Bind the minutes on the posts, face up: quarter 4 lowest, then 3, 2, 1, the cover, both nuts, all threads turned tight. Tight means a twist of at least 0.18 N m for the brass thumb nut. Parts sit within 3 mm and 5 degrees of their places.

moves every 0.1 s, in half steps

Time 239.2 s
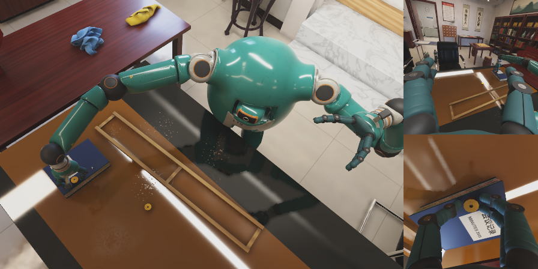C559 R395769353499600501415500448030t500476646i512524646m488523646e438697412 L605655341411506454454494589126t500575645i512426647m488426647e696714374

R499500502500436500500
hold
R500500500500496500500
hold
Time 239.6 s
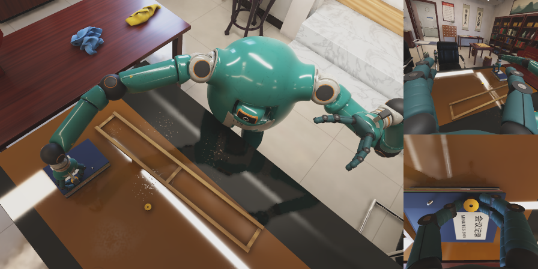C559 R395769353499600501433500426031t500476646i512524646m488523646e438697412 L605655341411506454454494589126t500575645i512426647m488426647e696714374

Rt500504500i500496500m500496500
Rt500505500
Rt500505500i500496500m500496500
Rt500505500i500496500m500496500
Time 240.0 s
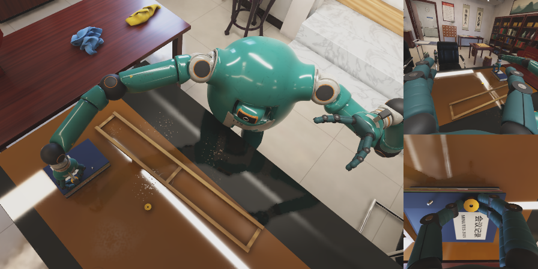C559 R395769353499600501433500426023t500479646i512520646m488520646e438697412 L605655341411506454454494589126t500575645i512426647m488426647e696714374

Rt500501499i500499500m500499500
Rt500509497i500495499m500495499
Rt500516493i500490496m500490496
Rt500519492i500487495m500487495
R500500497500508500500t500517493i500489496
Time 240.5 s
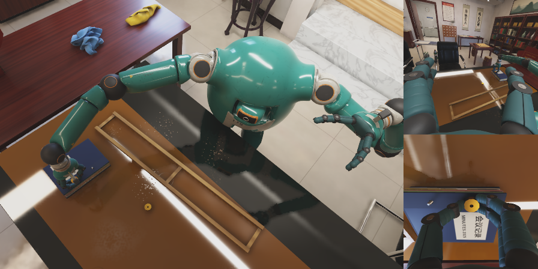C559 R395770354499600501433500426017t500482645i512517645m488517646e438697412 L605655341411506454454494589126t500575645i512426647m488426647e696714374

R500500497500546500500t500517493
R500500497499588502500e500490497
R498500499499608502500
R498500499500614500500
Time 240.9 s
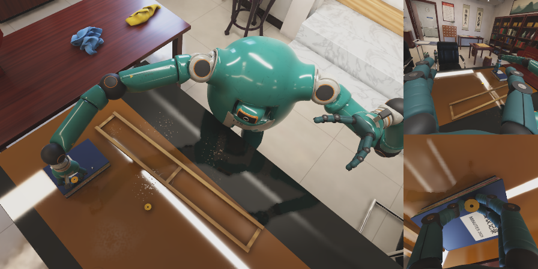C559 R395770353499600501404499471017t500482645i512516645m488517646e438696411 L605655341411506454454494589126t500575645i512426647m488426647e696714374

R498500499500614500500
R500500500499612502500t500516494
R500500500499612502500
R499500502500612500500
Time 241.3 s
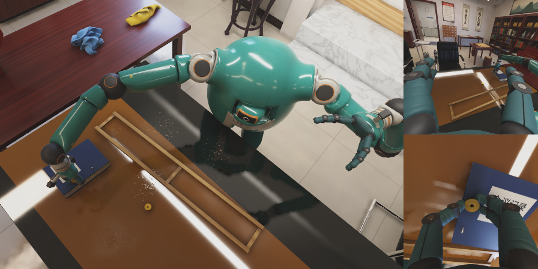C559 R395770353499600500415499553017t500483645i512517646m488517646e438696411 L605655341411506454454494589126t500575645i512426647m488426647e696714374

R499498502500610500500t500515494i500490497m500489496
R499498502502612501500
R502500501502612501500
R500500503500612500500t500514495i500491497m500490497
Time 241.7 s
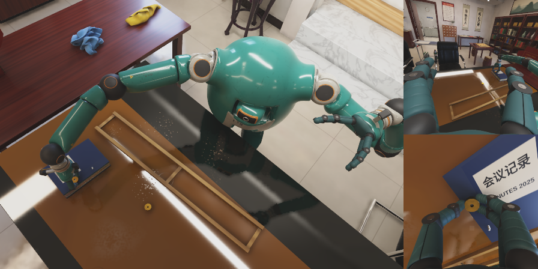C559 R395770353499600501482499598017t500483645i512517646m488517646e438695411 L605655341411506454454494589126t500575645i512426647m488426647e696714374

R500500503500612500500
R502500501500610500500t500513495
R502500501502610501500m500491497
R502500501501612498500t500512495i500492497
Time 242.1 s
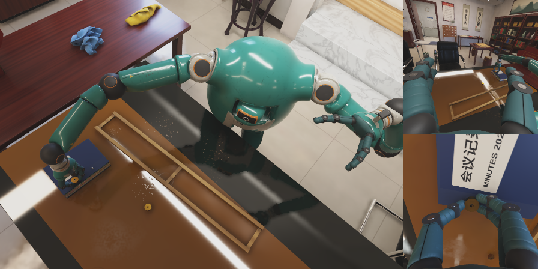C559 R394770353499600501561500579017t500482645i512517646m488517646e438695411 L605655341411506454454494589126t500575645i512426647m488426647e696714374

R502500501500612500500
R504500501500612500500m500492497
R504500501500610500500
R503500500501610498500
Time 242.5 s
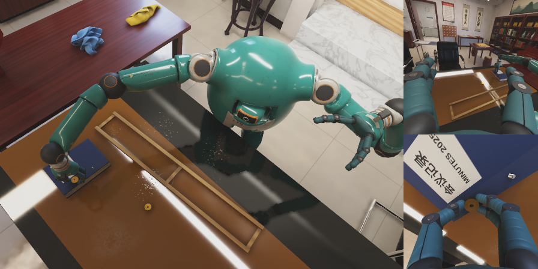C559 R394770353498600500600502508017t500482645i512517646m488517646e438695412 L605655341411506454454494589126t500575645i512426647m488426647e696714374

R503500500501612498500
R504500498500614500500
R504500498500612500500
R504500498500610500500
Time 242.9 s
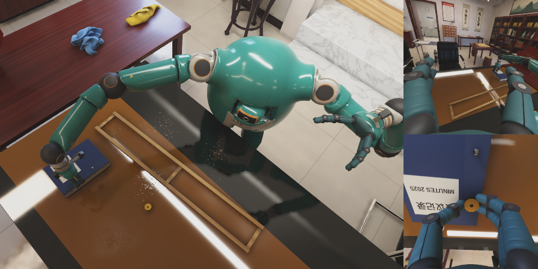C559 R394770354499600501572502431017t500482645i512517646m488517646e438694411 L605655341411506454454494589126t500575645i512426647m488426647e696714374

R503500497500610500500
R503500497500612500500t500513495i500492497m500491497
R501500498500612500500
R501500498499604502500e498490499
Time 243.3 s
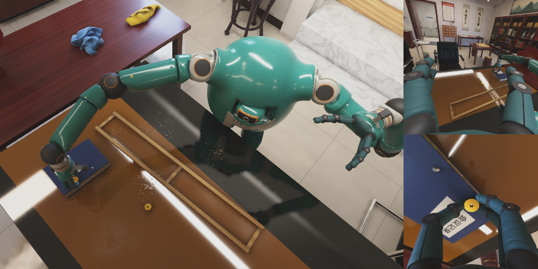C559 R395770354499600501497501400017t500482645i512517646m488517646e438694411 L605655341411506454454494589126t500575645i512426647m488426647e696714374

R500500497499566502500
hold
hold
hold
Rt500507498i500496499m500495499
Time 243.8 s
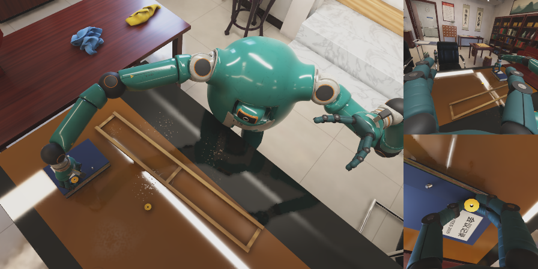C559 R395770354499600501469501405017t500482645i512517646m488517646e438693411 L605655341411506454454494589126t500575645i512426647m488426647e696714374

R500500497500496500500t500501500i500499500m500499500
R500500497500486500500t500498500i500502500m500502500
R500502500498474499500t500497500i500503500m500503500
R500502500498442499500t500497500i500504500m500504500
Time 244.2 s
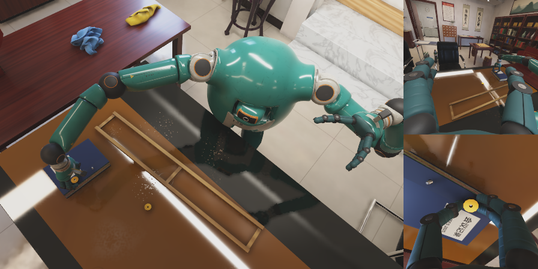C559 R395769353499600501484501401023t500479645i512519646m488519646e438693411 L605655341411506454454494589126t500575645i512426647m488426647e696714374

R497502500500408500500t500497500m500504500
R497502500500394500500
R497502500500390500500m500501500
R500502500500390500500
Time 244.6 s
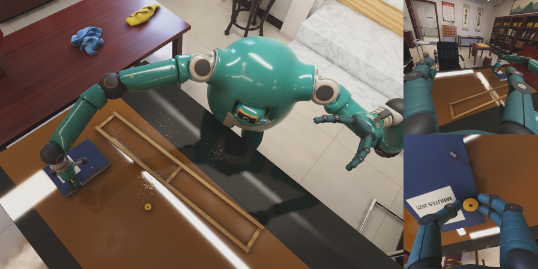C559 R394769353499600501559501419027t500477645i512521646m488522646e438694411 L605655341411506454454494589126t500575645i512426647m488426647e696714374

R500502500500390500500
R498500499500392500500t500499500
R498500499501390498500
R500502500501390498500
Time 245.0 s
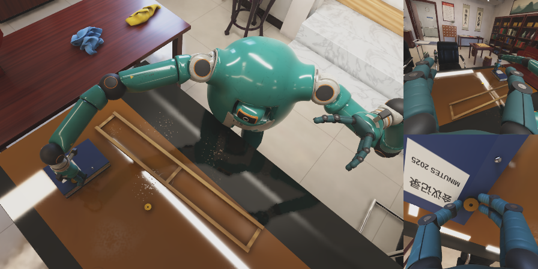C559 R394769353499600501599501488028t500476645i512521646m488522646e439695411 L605655341411506454454494589126t500575645i512426647m488426647e696714374

R501500498500390500500
R500500497498390499500
R498502499498390499500
R501502498500390500500i500501500
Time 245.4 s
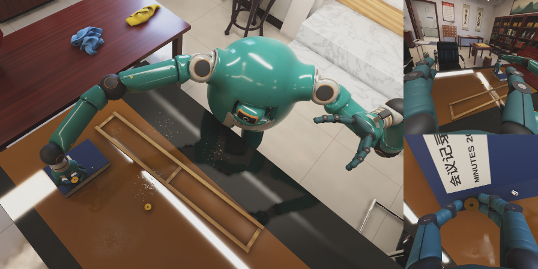C559 R394770353499600501576500565028t500476645i512521646m488522646e438695411 L605655341411506454454494589126t500575645i512426647m488426647e696714374

R503500497500390500500
R501500498501390498500m500501500
R500500500500390500500
R503502500500390500500
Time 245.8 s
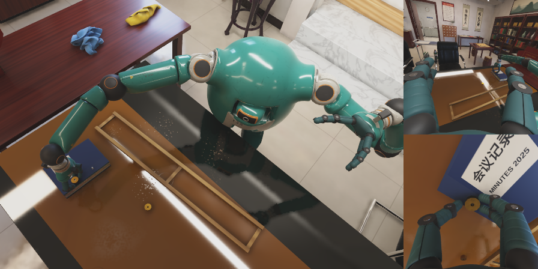C559 R395769353499600501504499600029t500476645i512522646m488523646e439696411 L605655341411506454454494589126t500575645i512426647m488426647e696714374

R502502501500392500500
R500500500501390498500
R500500500500392500500
R501500498498392499500
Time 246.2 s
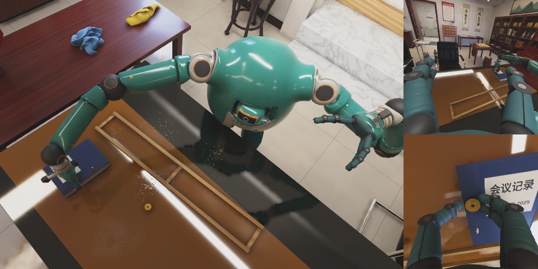C559 R395770353499600501430498571029t500476645i512522646m488523646e438696411 L605655341411506454454494589126t500575645i512426647m488426647e696714374

R500500503500390500500i500501500
R502500501500390500500
R500500500501392498500e503494497
R499500502501392498500
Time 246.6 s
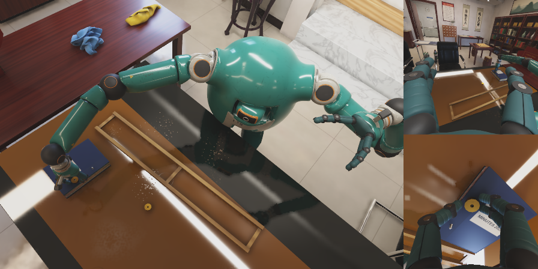C559 R395769353499600501400499497029t500476645i512523646m488523646e438696411 L605655341411506454454494589126t500575645i512426647m488426647e696714374

R500500500498390499500
R500502503500390500500
R499500502500398500500
R499500502500436500500t500499500
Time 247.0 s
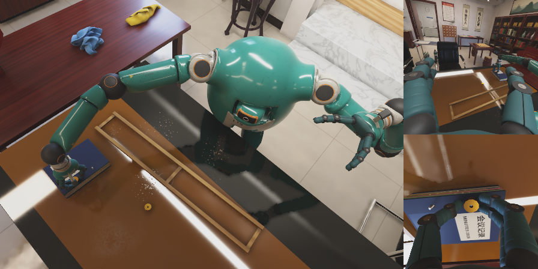C559 R395769353499600501430500429029t500476645i512523646m488523646e438696412 L605655341411506454454494589126t500575645i512426647m488426647e696714374

R500502500500478500500
hold
hold
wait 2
Rt500504500i500496500m500496500
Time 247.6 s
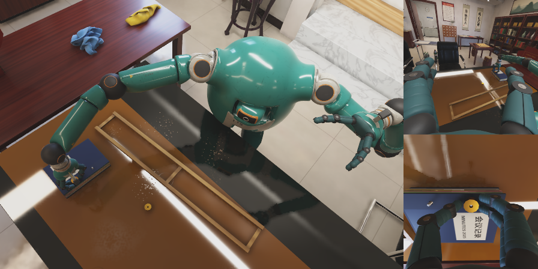C559 R395770353499600501433500426030t500476645i512523646m488523646e438696412 L605655341411506454454494589126t500575645i512426647m488426647e696714374

hold
Rt500504500
Rt500504500i500496500m500496500
Rt500504500m500501500
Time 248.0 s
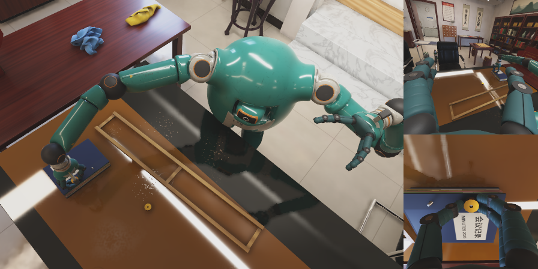C559 R395769353499600501433500426022t500480645i512518646m488519646e438696412 L605655341411506454454494589126t500575645i512426647m488426647e696714374

Rt500507498i500495499m500495499
Rt500516493i500490496m500488495
Rt500521490i500486494m500482493
R498500499500524500500t500518492i500488495m500484494
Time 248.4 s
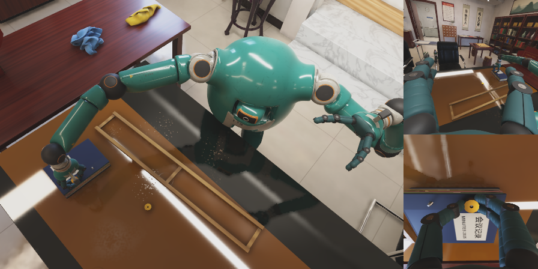C559 R395770353499600501431500428017t500482644i512515645m488518646e438696412 L605655341411506454454494589126t500575645i512426647m488426647e696714374

R498500499500570500500t500517493i500489496m500485495
R498500499500600500500t500513496i500493498m500488497
R497500500500610500500
R497500500500612500500
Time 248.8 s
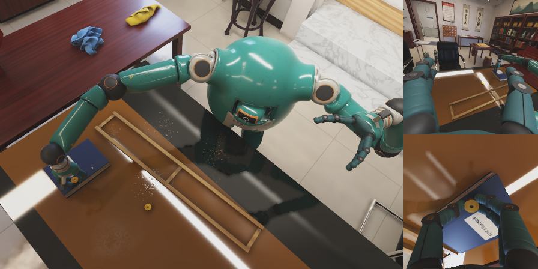C559 R395770353499600501400499492017t500482645i512515645m488518646e438696411 L605655341411506454454494589126t500575645i512426647m488426647e696714374

R497500500500612500500t500512495i500493498m500489496
R497500500502612501500t500513495m500488496
R499500502502612501500t500510496i500495498m500490497
R499500502500612500500t500507497i500497499m500492498
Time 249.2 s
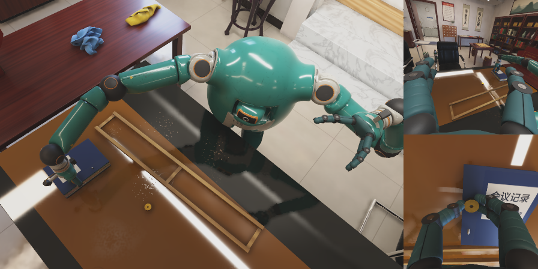C559 R394770353499600501427499569017t500482645i512515646m488518646e439696410 L605655341411506454454494589126t500575645i512426647m488426647e696714374

R499500502499612502500t500508497
R500500503500612500500t500510496i500495498m500491497
R500500503500612500500t500508497i500496499m500492498
R500502503500612500500t500509496m500491497
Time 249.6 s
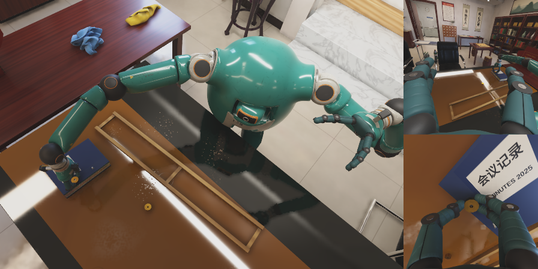C559 R394770353499600501502499600018t500481645i512515646m488518646e439696411 L605655341411506454454494589126t500575645i512426647m488426647e696714374

R502500501500612500500t500511496i500495498m500490497
R502500501500612500500t500512495i500494497m500489496
R502500501502612501500t500514495i500493497m500488496
R502500501502612501500i500492498m500487496
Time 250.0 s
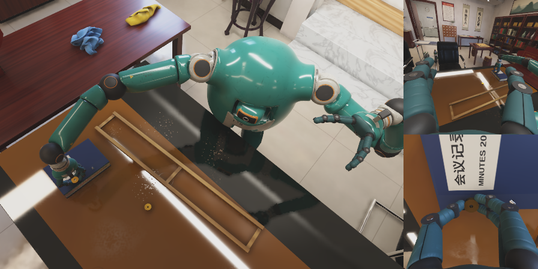C559 R394770354499600501576500565017t500482645i512515645m488518646e438696411 L605655341411506454454494589126t500575645i512426647m488426647e696714374

R503500500500610500500t500510496i500495498m500490497
R503500500499610502500
R503500500500612500500t500511496i500495498
R503500500500614500500t500512496i500494498m500489497e500490497
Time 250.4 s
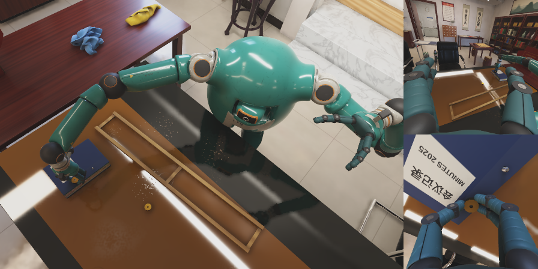C559 R395770354499600501599501487017t500481645i512515646m488518646e438695412 L605655341411506454454494589126t500575645i512426647m488426647e696714374

R501500498502612501500t500510497i500496499m500491498
R501500498502610501500m500491497
R501502498499610502500
R501502498499612502500t500511496i500495498m500490497
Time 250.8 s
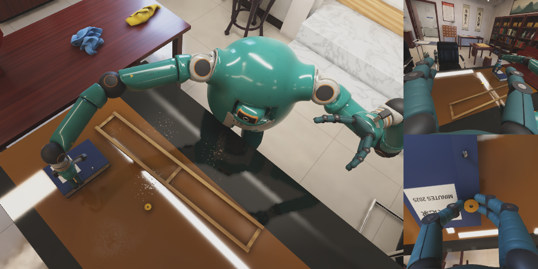C559 R395769354499600501558501418018t500481645i512515646m488518646e438693411 L605655341411506454454494589126t500575645i512426647m488426647e696714374

R501502498500612500500t500509496i500496498m500492497
R500502497500614500500t500510496m500491497
R498500499500614500500t500511496i500495498m500490497
R498500499500588500500t500513495i500494498m500489497
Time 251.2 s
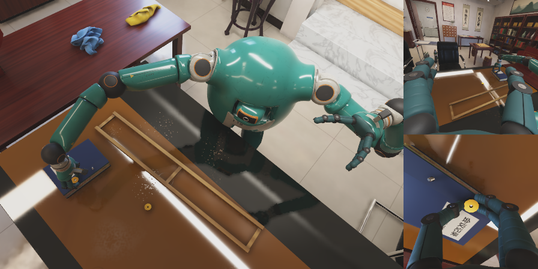C559 R395770353499600501479500402018t500481645i512515646m488518646e438693411 L605655341411506454454494589126t500575645i512426647m488426647e696714374

R500500500500542500500t500514495i500493498m500488496
hold
hold
R499500502500498500500t500510496i500495498m500491497
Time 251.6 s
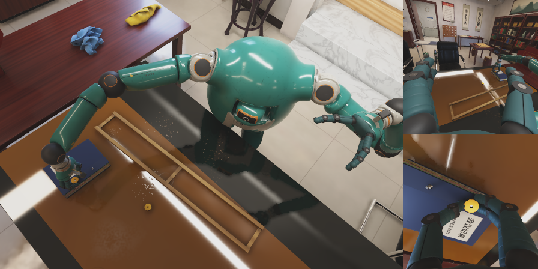C559 R395770353499600500469500405017t500482645i512515646m488518646e438693411 L605655341411506454454494589126t500575645i512426647m488426647e696714374

R499500502500494500500t500503499i500498499m500497499
R499500502500488500500t500499500i500501500m500501500
R499500502501474498500t500498500i500502500m500502500
R499502502501442498500t500497500i500503500m500503500
